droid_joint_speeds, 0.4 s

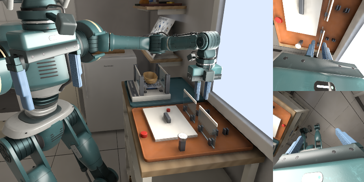R joints 140 52 -110 114 -55 97 -121, 356 -217 342, 0 0 -100, 0 -100 0, 110. L joints 82 40 -72 77 81 -102 -18, 552 265 172, 0 1 -100, 79 61 1, 24. Torso joints 395. Base. Camera 683 -456 501, -46 79 -40, 87 49 -2

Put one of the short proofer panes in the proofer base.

[0.00, 0.00, 0.00, 0.00, 0.00, 0.00, 0.00, 0.00, 0.01, -0.27, -0.03, -0.40, -0.09, 0.08, -0.13, 0.78, 0.000, 0.000, 0.000, 0.000]
